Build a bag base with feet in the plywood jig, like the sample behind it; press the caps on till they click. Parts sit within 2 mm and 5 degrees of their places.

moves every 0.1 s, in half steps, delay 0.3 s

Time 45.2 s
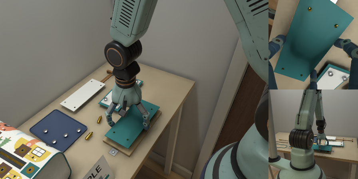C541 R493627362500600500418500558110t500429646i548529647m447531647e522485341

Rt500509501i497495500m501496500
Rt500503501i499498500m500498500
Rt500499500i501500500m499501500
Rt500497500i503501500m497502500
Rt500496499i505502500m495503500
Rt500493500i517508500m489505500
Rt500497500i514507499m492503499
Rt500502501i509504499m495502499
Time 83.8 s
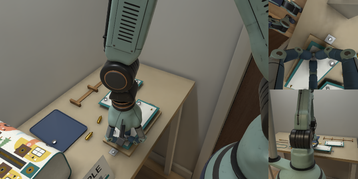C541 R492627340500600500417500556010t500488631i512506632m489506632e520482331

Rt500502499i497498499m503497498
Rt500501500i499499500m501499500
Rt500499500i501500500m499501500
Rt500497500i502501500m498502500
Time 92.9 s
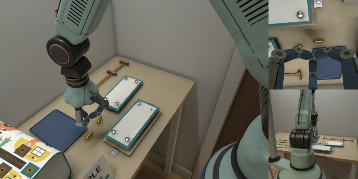C541 R468617356499600500404500473010t500487632i511506632m488506632e516486334

R572500524500536500500
R574500524500536500500
R576500526500538498500
R574500526500538498500
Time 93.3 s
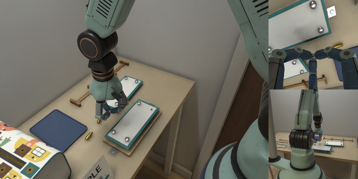C541 R482617361499600500400499498010t500487632i511506632m488506632e524482337

R574500524500536498500
R574502524500536498500
R572506524502538498500
R555514519502536498500
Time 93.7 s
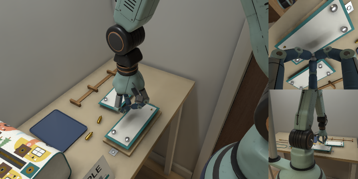C541 R498617366499600500403499525010t500487632i511506632m488506632e532479339

R537520512500534500500
R516514505500522500500
R506506502
hold
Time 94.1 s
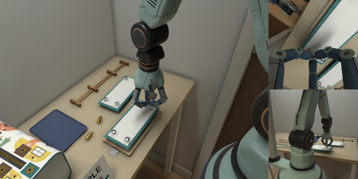C541 R512620371499600500416500553010t500487632i511506632m488506632e535479342

hold
R498512500
R498524502
R500530502
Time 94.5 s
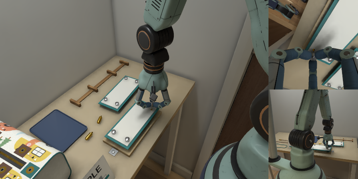C541 R513621371500600500418500557010t500487632i511506632m488506632e535479343

R500524500
R500516498
hold
R500500500
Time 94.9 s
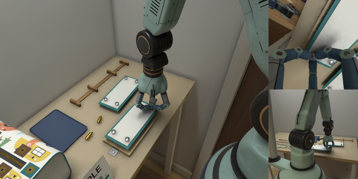C541 R513626371500600500417500556010t500487632i511506632m488506632e532482347

hold
Rt500502499i496499498m505498497
Rt500501500i499500499m502499499
Rt500499500i501500500m499501500
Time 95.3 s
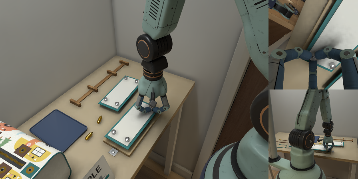C541 R513627371500600500417500556010t500487632i511506632m488506632e531483347

Rt500497500i503501500m497502500
hold
Ri501501500
R500498500t500499500
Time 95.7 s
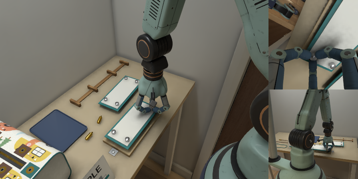C541 R513627371500600500417500556014t500485632i514507632m486507632e531483347

R500486500t500499500i500501500
R500476500m500501500
R500482500
hold
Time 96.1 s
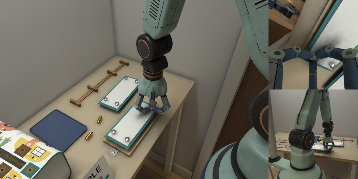C541 R513626371500600500417500556016t500484632i514507632m485508632e532482346

hold
Rt500505500i496498500m504498500
hold
Ri496498500m504498500
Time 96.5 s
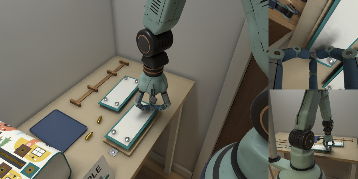C541 R513623371500600500417500556017t500484632i514508632m486508632e533481344

Rt500504500i496498500m504497500
Rt500504500i496498500m504497500
Rt500504501i496498500m504497500
Rt500504501i496498500m504498500
